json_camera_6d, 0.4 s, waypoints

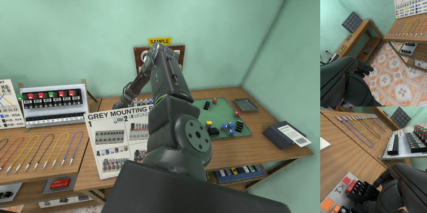R -249 61 768, -4 76 65, -99 4 -11, 14, tips 12 20 104, 13 55 105, 5 38 52, -9 36 47, -18 35 43. L -507 326 12, 0 73 68, 97 18 -19, 81, tips 13 10 103, 18 -89 104, 3 -90 105, -11 -90 102, -24 -88 86. Base. Head -75 43. Camera 1408, 0 -73 -68
{"right": {"position": [-0.249, 0.061, 0.768], "rotation": [0.109, 0.651, -0.751, -0.993, 0.043, -0.107], "gripper": 0.014, "thumb": [0.012, 0.020, 0.104], "index": [0.013, 0.055, 0.105], "middle": [0.005, 0.038, 0.052], "ring": [-0.009, 0.036, 0.047], "little": [-0.018, 0.035, 0.043]}, "left": {"position": [-0.507, 0.326, 0.012], "rotation": [0.259, -0.659, 0.706, 0.966, 0.176, -0.190], "gripper": 0.081, "thumb": [0.013, 0.010, 0.103], "index": [0.018, -0.089, 0.104], "middle": [0.003, -0.090, 0.105], "ring": [-0.011, -0.090, 0.102], "little": [-0.024, -0.088, 0.086]}, "base": [0.000, 0.000, 0.000], "head": [-1.309, 0.751]}

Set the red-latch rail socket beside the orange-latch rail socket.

{"right": {"position": [-0.248, 0.076, 0.779], "rotation": [0.109, 0.648, -0.754, -0.993, 0.045, -0.105], "gripper": 0.000, "thumb": [0.017, 0.053, 0.090], "index": [0.019, 0.024, 0.090], "middle": [0.005, 0.038, 0.052], "ring": [-0.009, 0.036, 0.047], "little": [-0.018, 0.035, 0.043]}, "left": {"position": [-0.507, 0.326, 0.012], "rotation": [0.259, -0.659, 0.706, 0.966, 0.175, -0.191], "gripper": 0.081, "thumb": [0.013, 0.010, 0.103], "index": [0.018, -0.089, 0.104], "middle": [0.003, -0.090, 0.105], "ring": [-0.011, -0.090, 0.102], "little": [-0.024, -0.088, 0.086]}, "base": [0.000, 0.000, 0.000], "head": [-1.309, 0.751]}
